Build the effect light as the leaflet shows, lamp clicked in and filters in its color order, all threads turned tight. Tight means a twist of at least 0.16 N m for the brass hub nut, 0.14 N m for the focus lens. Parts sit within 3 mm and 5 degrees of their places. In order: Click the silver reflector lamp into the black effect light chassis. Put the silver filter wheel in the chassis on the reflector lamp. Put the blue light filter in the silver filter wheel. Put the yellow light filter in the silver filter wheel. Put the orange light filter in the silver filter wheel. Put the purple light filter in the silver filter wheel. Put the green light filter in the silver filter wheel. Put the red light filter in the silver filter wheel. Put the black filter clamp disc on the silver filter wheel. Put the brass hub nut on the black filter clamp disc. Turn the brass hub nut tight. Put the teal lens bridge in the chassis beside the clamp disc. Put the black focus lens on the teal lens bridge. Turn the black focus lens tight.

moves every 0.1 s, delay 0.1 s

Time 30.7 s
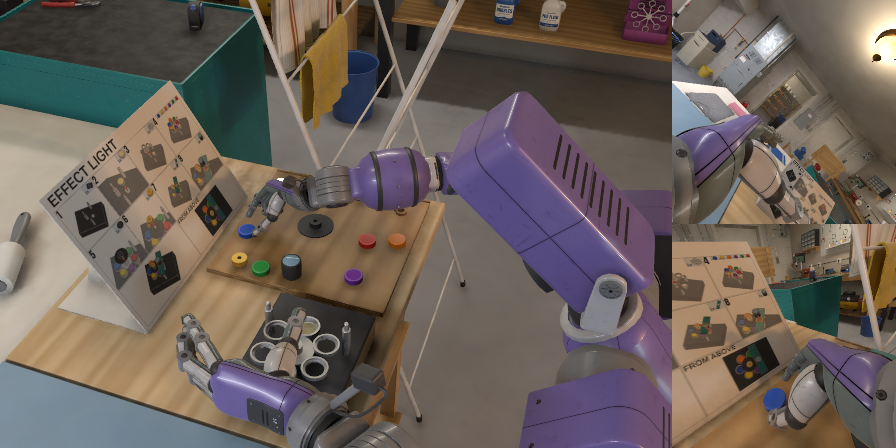C540 R458740535435574482473499596029t515517624i515577626m506544574r490540566e571701522 L476647381485508599599503515096t515512623i521394624m504394625r487393622e516718321

R495506498t500507499i500492498m500500499r500500499
R498502500t500501500i500496500m500500501r500500501
Rt500504500i500495500r500500501
Rt500504499i500496499m500500501r500501500
Rt501512498i501489497m500500497r500500497
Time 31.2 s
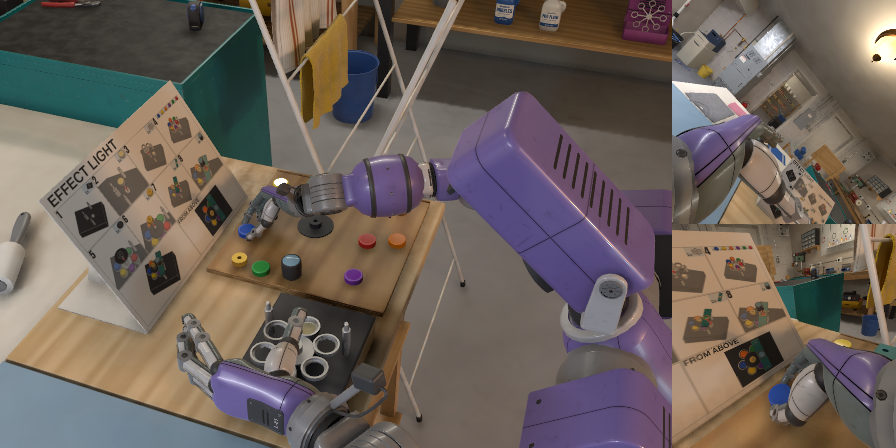C540 R455743534435574483473499596019t515522624i515569626m506543574r490540566e569703520 L476647381485508599599504515096t515512623i521394624m504394625r487393622e516718321

Rt501519495i502483494
Ri503482495m500500497r500500497
Rt502520494i503481494m500500497r500500497
Rt502520495m500500497r500500497
Rm500500497r500500497
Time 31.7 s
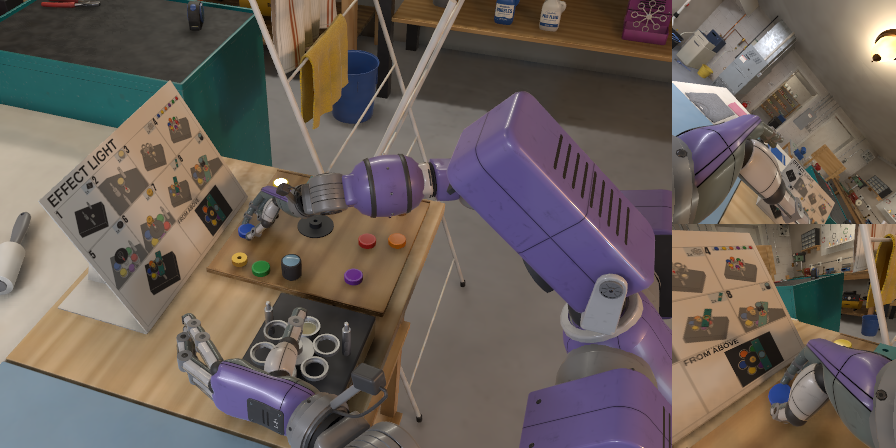C540 R455743534435574482473499596016t515524624i516568625m506544571r490541563e569703520 L476647381485508599599504515096t515512623i521394624m504394625r487393622e516718321

R500498499m500500497r500500497
R500486497
R500473493500498500500m500500497r500501497
R502467479500492500500e506483506
R504468464500485500500m500500497
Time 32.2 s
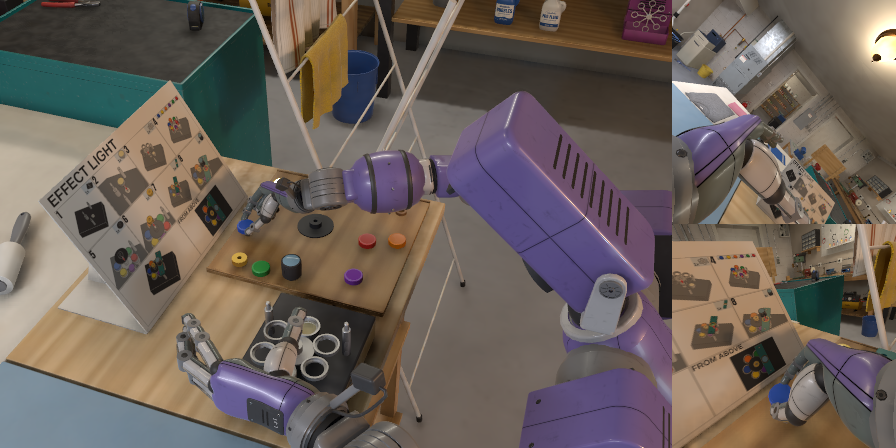C540 R455738533435574482472499596016t515524624i515568625m507544566r490541558e569701521 L476647381485508599599504515096t515512623i521394624m504394625r487393622e516718321

R505472453500482500500m500501498r500501499
R505476451500481499500
R504476450500480499500
R504475449499480500500e500488501
R504477450499481500500e498488500
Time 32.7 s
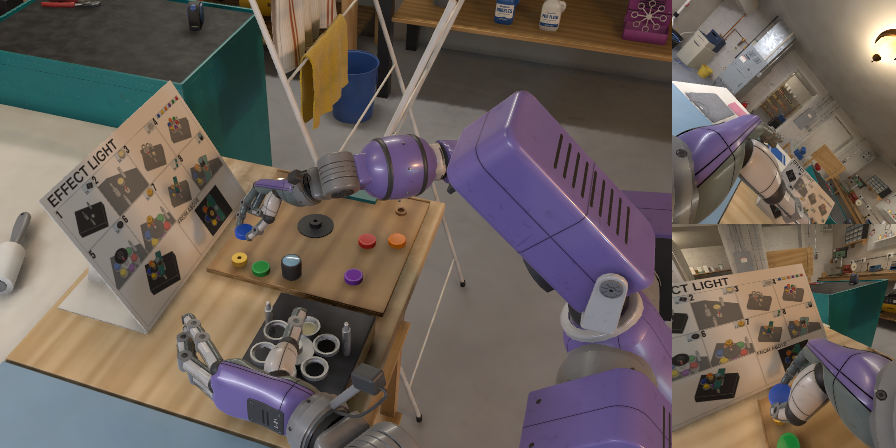C540 R458723510444574464445499584016t515525624i515568625m507545563r490542556e572695523 L476647381485508599599504515096t515512623i521394624m504394625r487393622e516718321

R504477449500480500500e495490498
R505479449500480500500e493490497
R506478448500480500500e490491495
R508482447500480499500e491494495
R510485447499480500500e488495493
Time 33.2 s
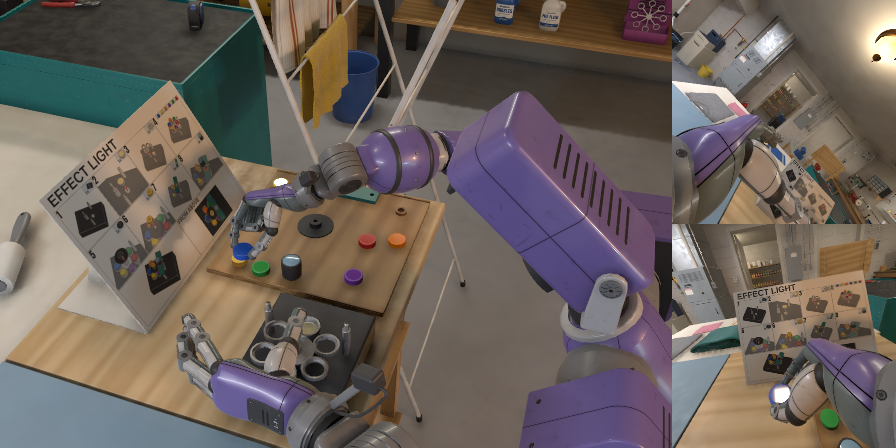C540 R461712483459574447420499561016t515525624i515568625m507545563r490542556e569689522 L476647381485508599599504515096t515512623i521394624m504394625r487393622e516718321

R512490446499480500500e490496494
R514494446500480500500
R516499447500481499500
R519502447500482500500
R520506449499483500500
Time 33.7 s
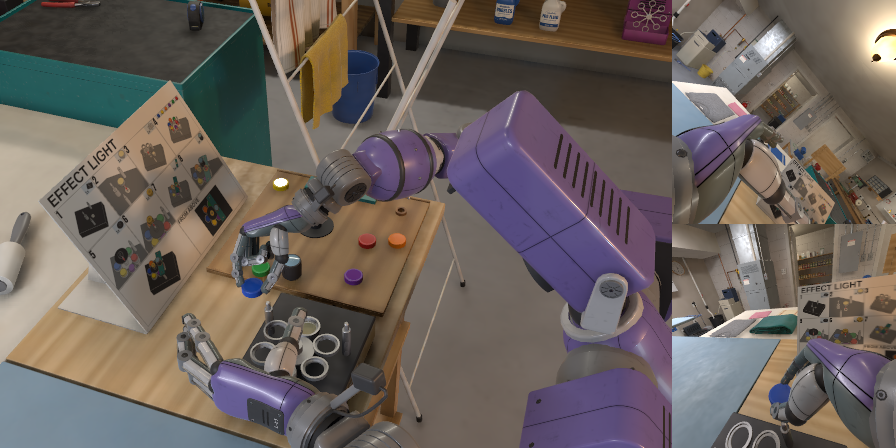C540 R468707455480575436404499530016t515525624i515568625m507545563r490542556e563688518 L476647381485508599599504515096t515512623i521394624m504394625r487393622e516718321

R521509449499483500500
R519514456500485500500e490505492
R516520462500487500500
R511524475500492499500
R505524489500496499500
